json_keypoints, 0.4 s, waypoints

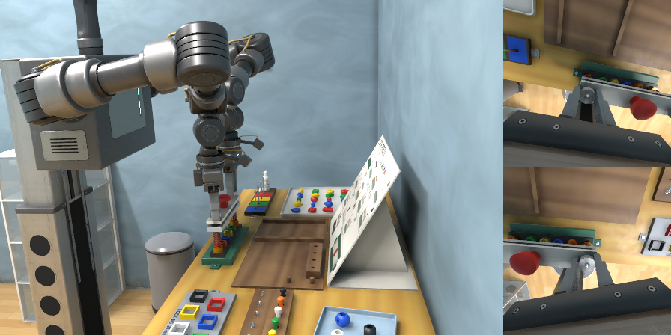R 382 -107 126, 0 0 -100, 30 -95 0, 26. L 384 83 127, 0 0 -100, -3 -100 0, 26. Base. Camera 687 -1191 502, -18 96 -23, 98 17 -6
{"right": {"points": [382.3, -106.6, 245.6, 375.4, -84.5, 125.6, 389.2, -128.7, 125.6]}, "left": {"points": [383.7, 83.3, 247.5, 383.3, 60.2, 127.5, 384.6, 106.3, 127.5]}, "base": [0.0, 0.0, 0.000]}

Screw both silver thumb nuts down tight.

{"right": {"points": [381.3, -105.8, 245.5, 383.7, -96.1, 125.5, 378.7, -115.5, 125.5]}, "left": {"points": [383.6, 84.3, 247.3, 378.3, 75.7, 127.3, 389.3, 92.4, 127.3]}, "base": [0.1, 0.0, 0.000]}
